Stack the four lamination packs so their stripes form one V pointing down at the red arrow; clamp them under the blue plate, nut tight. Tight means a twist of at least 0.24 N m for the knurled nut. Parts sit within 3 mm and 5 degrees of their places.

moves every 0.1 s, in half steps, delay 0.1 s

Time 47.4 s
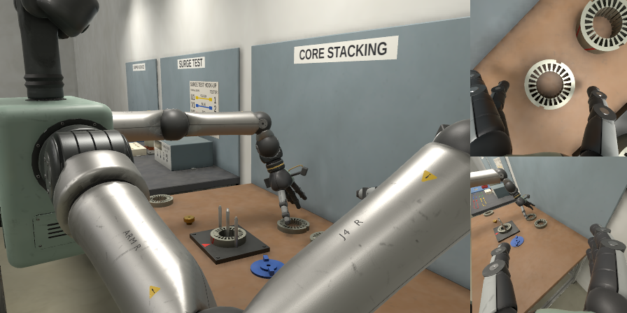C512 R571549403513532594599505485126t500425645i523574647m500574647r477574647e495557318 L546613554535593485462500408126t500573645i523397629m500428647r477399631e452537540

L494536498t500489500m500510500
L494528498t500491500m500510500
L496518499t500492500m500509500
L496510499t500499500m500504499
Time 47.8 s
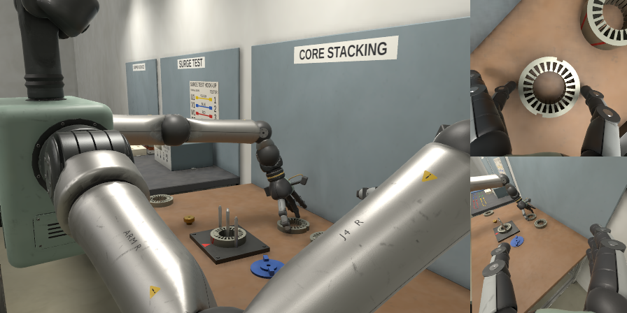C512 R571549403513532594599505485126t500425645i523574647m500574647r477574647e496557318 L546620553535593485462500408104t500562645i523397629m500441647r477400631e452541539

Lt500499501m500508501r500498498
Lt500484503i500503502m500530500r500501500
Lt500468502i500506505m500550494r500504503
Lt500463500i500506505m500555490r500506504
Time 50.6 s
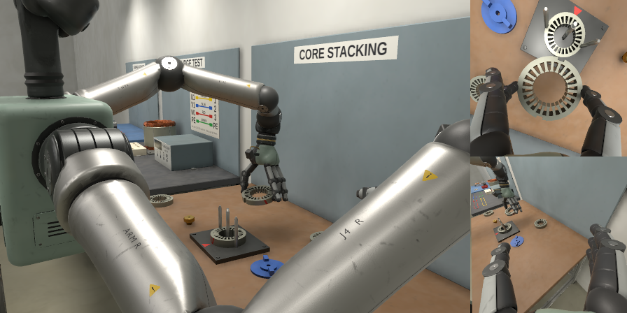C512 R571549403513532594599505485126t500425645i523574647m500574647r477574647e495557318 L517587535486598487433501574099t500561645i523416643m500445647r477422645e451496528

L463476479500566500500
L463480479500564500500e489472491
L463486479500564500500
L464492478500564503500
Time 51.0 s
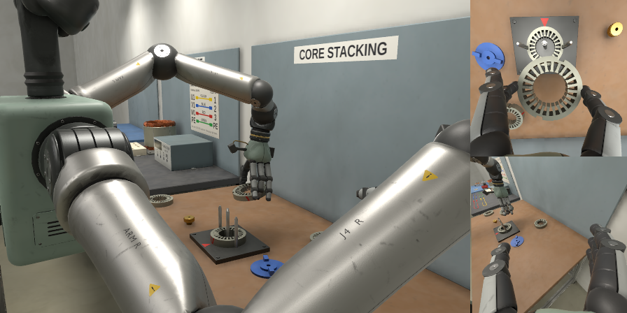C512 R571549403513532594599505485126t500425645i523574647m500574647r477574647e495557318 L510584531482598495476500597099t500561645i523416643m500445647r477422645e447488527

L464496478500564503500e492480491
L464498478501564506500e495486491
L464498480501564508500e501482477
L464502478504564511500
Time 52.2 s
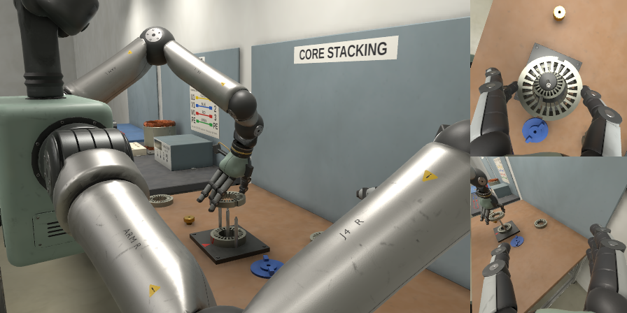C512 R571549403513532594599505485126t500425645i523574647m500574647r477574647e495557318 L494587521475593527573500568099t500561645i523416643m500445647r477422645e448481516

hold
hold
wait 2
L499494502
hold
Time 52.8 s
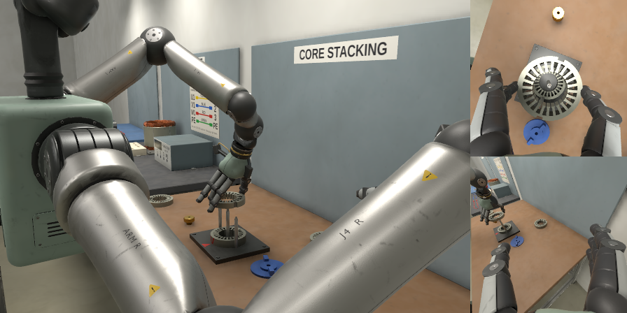C512 R571549403513532594599505485126t500425645i523574647m500574647r477574647e495557318 L494587521474593527573500568099t500561645i523416643m500445647r477422645e448481516

L498496499
hold
hold
L497502500
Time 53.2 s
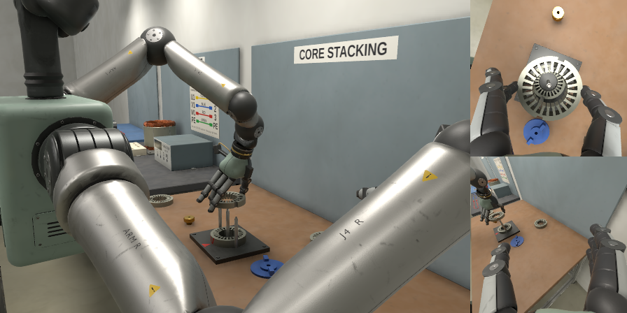C512 R571549403513532594599505485126t500425645i523574647m500574647r477574647e495557318 L494587521474593527573500568099t500561645i523416643m500445647r477422645e448481515

L497508500498502499500
L496514499
L496518499498500499500
L498518499
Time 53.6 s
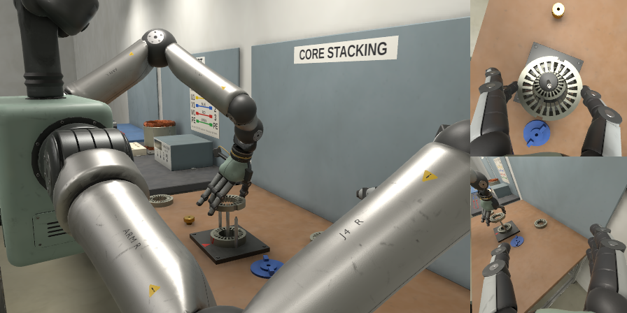C512 R571549403513532594599505485126t500425645i523574647m500574647r477574647e495557318 L494591520475593527574501568099t500561645i523416643m500445647r477422645e449483517

L498514499
L497512500
L497512500
L497514500
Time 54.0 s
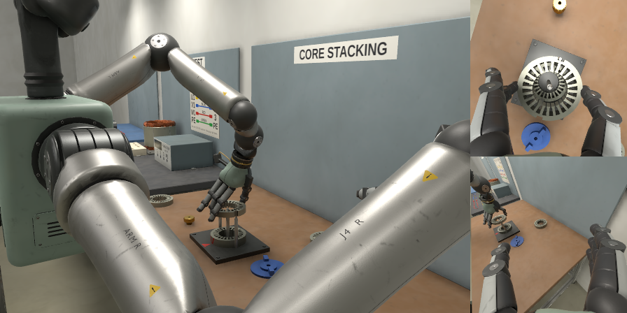C512 R571549403513532594599505485126t500425645i523574647m500574647r477574647e495557318 L495595520475593526573501568099t500561645i523416643m500445647r477422645e450485518

L497518500
L498528499
L498536499e517538514
L498542499
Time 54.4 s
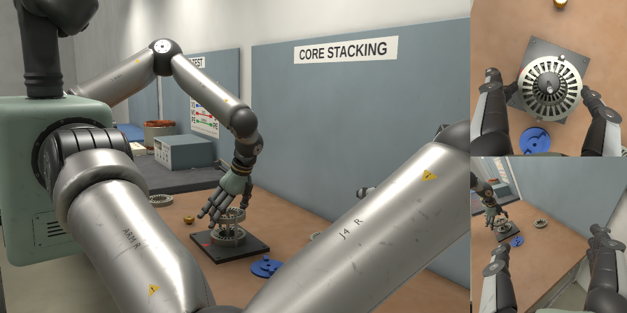C512 R571549403513532594599505485126t500425645i523574647m500574647r477574647e495557318 L495602520475593527573501568099t500561645i523416643m500445647r477422645e452491520

L498540499
L498534499
L498526499
L498516499
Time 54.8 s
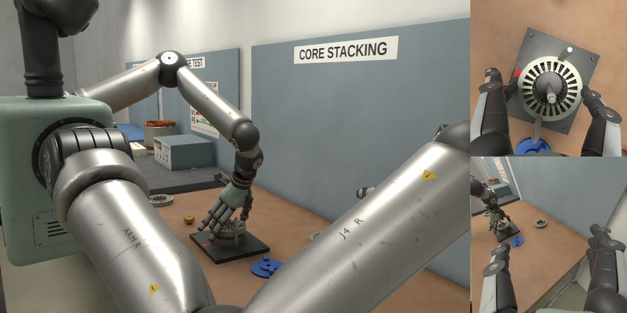C512 R571549403513532594599505485126t500425645i523574647m500574647r477574647e495557318 L495610520475593527573501568099t500561645i523416643m500445647r477422645e455497521

L498510499
hold
L498500499
hold
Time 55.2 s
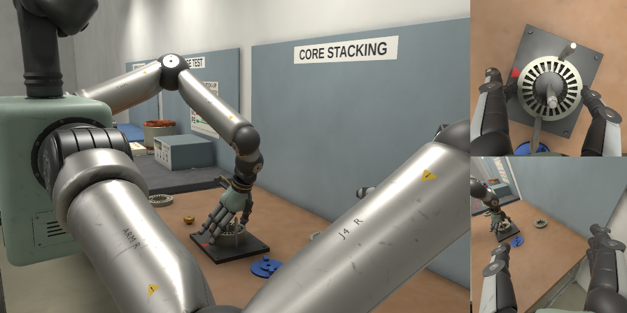C512 R571549403513532594599505485126t500425645i523574647m500574647r477574647e495557318 L495611520474593526573501568099t500561645i523416643m500445647r477422645e456498521

hold
Lt500480501i500498499m500531498
L498498499t500501500i500499500m500500501
Lm500499500
hold
Lt500501500i500501500
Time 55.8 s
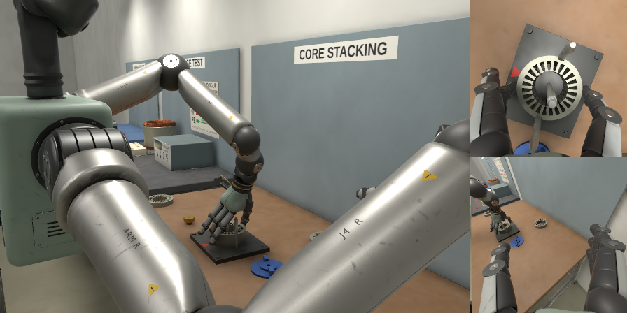C512 R571549403513532594599505485126t500425645i523574647m500574647r477574647e495557318 L495611520475593526573501568104t500563645i523415643m500442647r477422645e456498521

Li500499500m500500501r500498499
Lt500505500i500497498m500494500r500494497
L496488502498502499500t500509500i500489493m500488500r500486492
L499472502498504499500t500511500i500488492m500487499r500486492
L504450501497508495500i500490493m500490499r500487491
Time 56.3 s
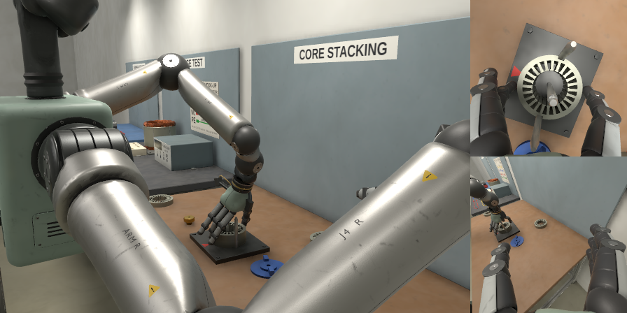C512 R571549403513532594599505485126t500425645i523574647m500574647r477574647e495557318 L495610520475593526574501567119t500570645i523409639m500434647r477413641e454496521

L508428499493516489500i500494495r500488491
L516416500491530480500i500496496m500498500r500491493e445444535
L526416501489542467500i500495495r500494495e427450556
L533422501489550460500i500495496
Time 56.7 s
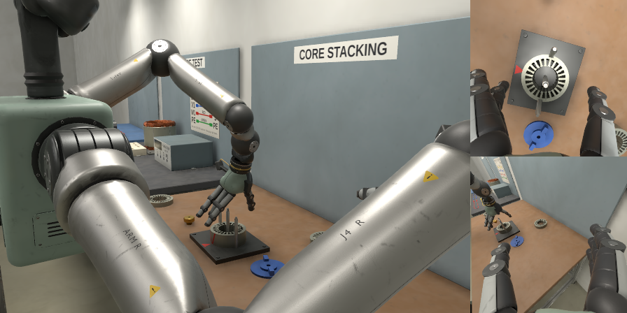C512 R571549403513532594599505485126t500425645i523574647m500574647r477574647e495557318 L499594520491597524584494553126t500576645i523402633m500426646r477399631e442484529

L536430501496552458500
L537442500502552457500r500499499
L538452495508552460500
L539462496515552460500
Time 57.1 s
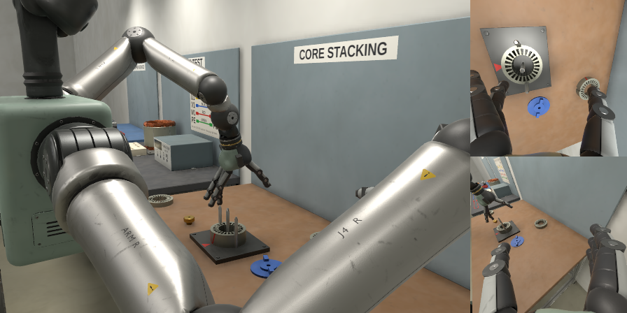C512 R571549403513532594599505485126t500425645i523574647m500574647r477574647e495557318 L508580520530594519593467518126t500576645i523397629m500426646r477398629e426478539

L543470499521552463500e469520540
L547482500527552468500e487528534
L551496501535552474500
L554514498541552482500e525534511
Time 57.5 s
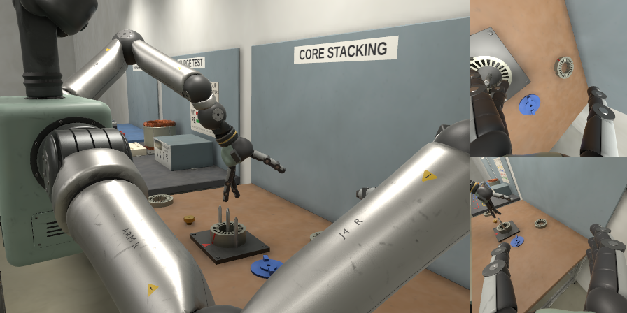C512 R571549403513532594599505485126t500425645i523574647m500574647r477574647e495557318 L519575520559579516580445475126t500576645i523397629m500426646r477398629e422481545

L558532496545552490500e541548511
L559542498543550499500e547554506
L561548499543550507500e554550495
L560550500540552515500e553552492
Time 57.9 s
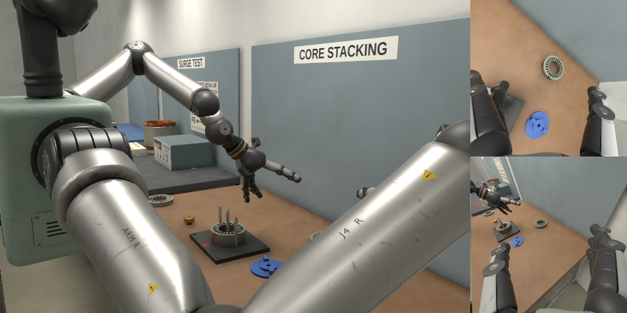C512 R571549403513532594599505485126t500425645i523574647m500574647r477574647e495557318 L533582519568571515559458431126t500576645i523397629m500426646r477398629e432491546

L561550499536554520500e551550488
L562550500529556519500e547554487
L564550501524562518500e547554484
L564550501520566514500e541562488
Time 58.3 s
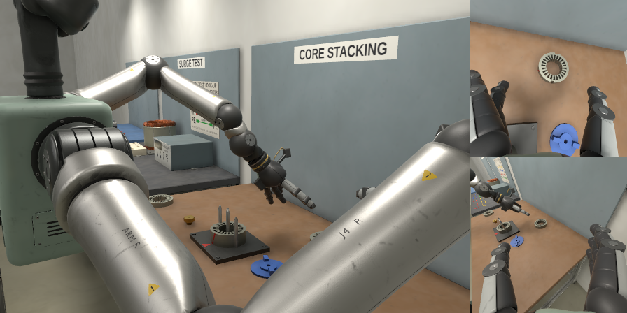C512 R571549403513532594599505485126t500425645i523574647m500574647r477574647e495557318 L547593519563578507529485405126t500576645i523397629m500426646r477398629e442502543

L561548502512566507500e539566488
L554546504507560501500e536564485
L547540503506554492500
L536534501505542488500
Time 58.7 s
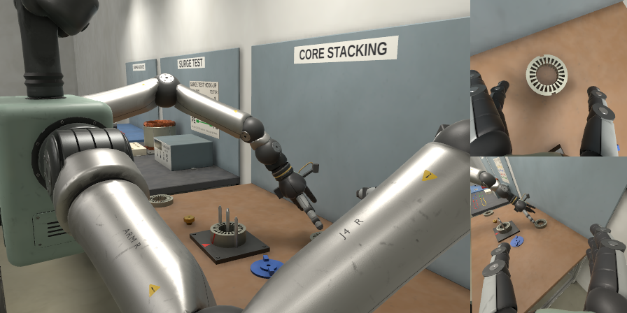C512 R571549403513532594599505484126t500425645i523574647m500574647r477574647e495557318 L560604519557581486483495402126t500576645i523397629m500426646r477398629e449515540

L526528501502530488500
L517520501501520490500
L510512501502512491500
L504506501502506494500
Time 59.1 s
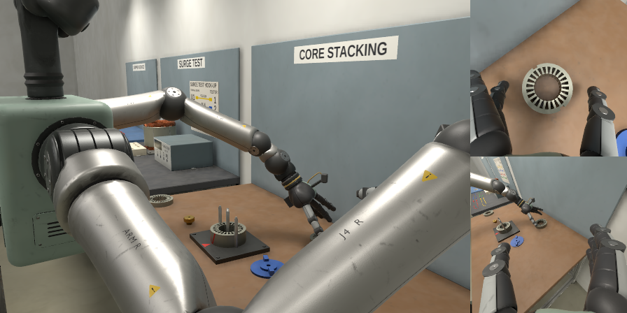C512 R571549403513532594599505485126t500425645i523574647m500574647r477574647e495557318 L566610519559577475462499407126t500576645i523397629m500426646r477398629e452522539

hold
hold
L496500499t500499500m500501500
L497512500t500496500m500504500
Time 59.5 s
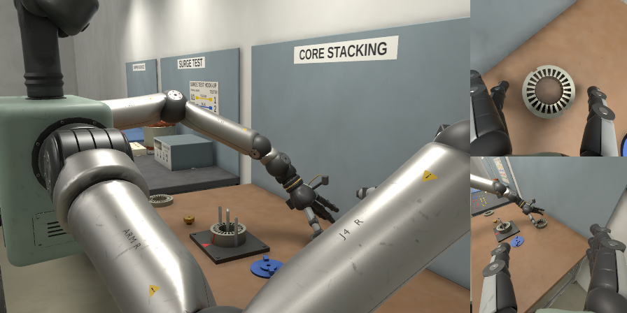C512 R571549403513532594599505485126t500425645i523574647m500574647r477574647e495557318 L567611519560576475461500408126t500576645i523397629m500426646r477398629e452522539

L498524499500502500500t500493500m500508500
L498534499t500490500m500510500
L500534500t500489500m500510500
L498528499t500490500m500510500
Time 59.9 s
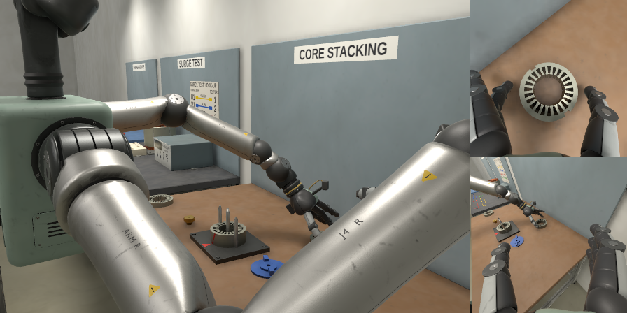C512 R571549403513532594599505485126t500425645i523574647m500574647r477574647e495557318 L567617518559576474460500408114t500567645i523397629m500436647r477398629e454527537

L497516500t500492500m500505500
L496508502t500502500m500505500
Lt500499501m500511501r500501501
Lt500483503i500503503m500533500r500504504
